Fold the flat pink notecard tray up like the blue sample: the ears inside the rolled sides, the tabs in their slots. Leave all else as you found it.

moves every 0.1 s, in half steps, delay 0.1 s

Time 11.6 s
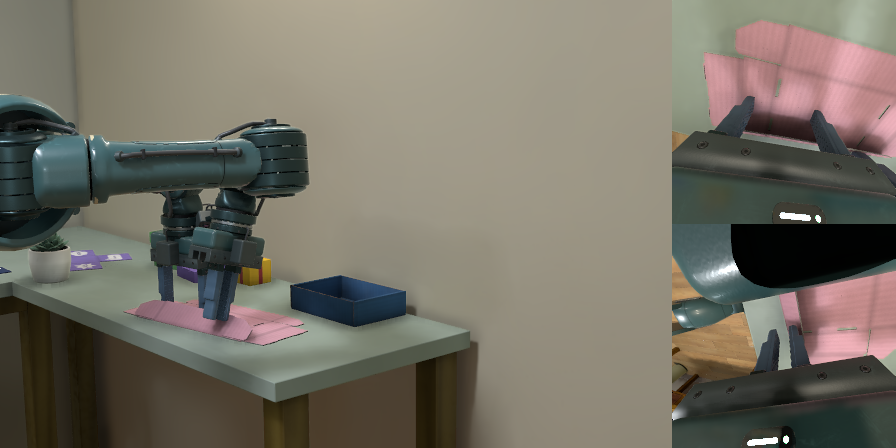C511 R454608657483597480563526573015e480544595 L439617687501600500576500435079e370552716

R528468532513500488500
R550488559526500480496
R565508575531500474500
R569516579533500471500
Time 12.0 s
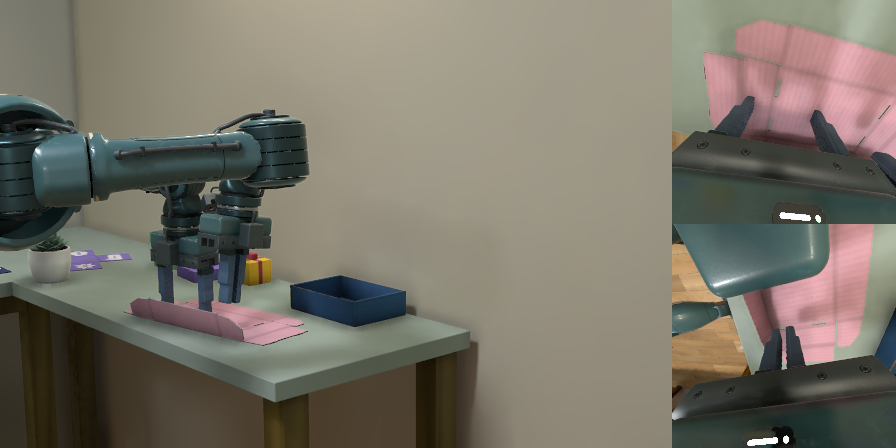C511 R462606667495600495565507576008e480541596 L439617687500600500576500435079e370552716

R570520582535500472500
R568524580535500472492e495508515
R562534572529500475500e494512519
R551542560523500480500
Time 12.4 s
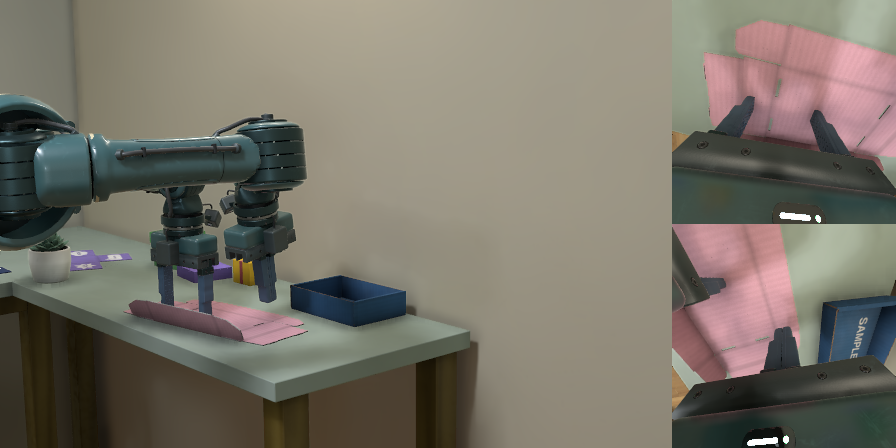C511 R477611684516597520562474574000e479543600 L439617687501600500576500435079e370552716

R531538535513500488500
R512524513
R503516503
R503516500
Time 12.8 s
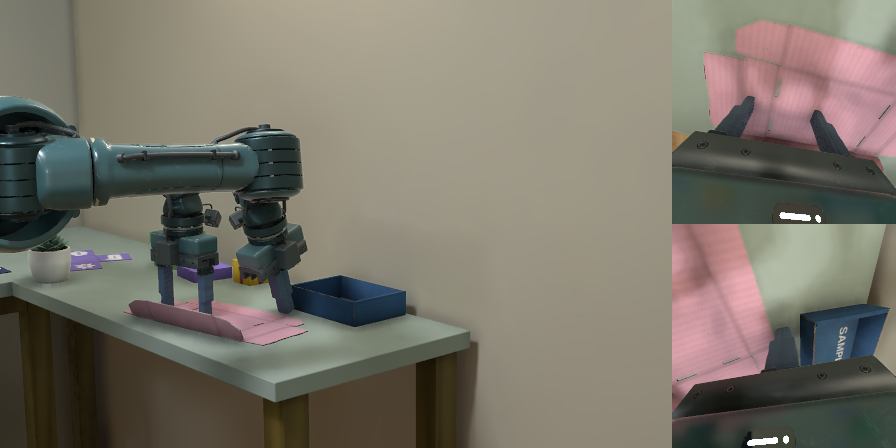C511 R479615687520595524561469573000e478547601 L439617687501600500576500435079e370552717

hold
hold
R498508493
R495506488
R493506486
